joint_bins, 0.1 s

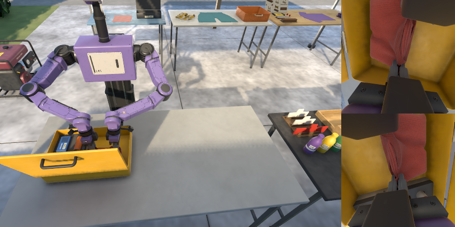R joints 71 33 92 93 -90 -87 -1, 540 -90 89, 19 6 -98, 98 -2 19, 8. L joints 62 23 103 87 -94 -97 0, 544 38 88, 19 -6 -98, -98 2 -19, 8. Torso joints 819. Base. Camera 1203 246 999, -71 11 -70, 12 99 3

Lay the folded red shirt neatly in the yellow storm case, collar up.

125 130 127 132 124 130 131 18 126 130 126 133 123 131 131 19 128 128 128 128
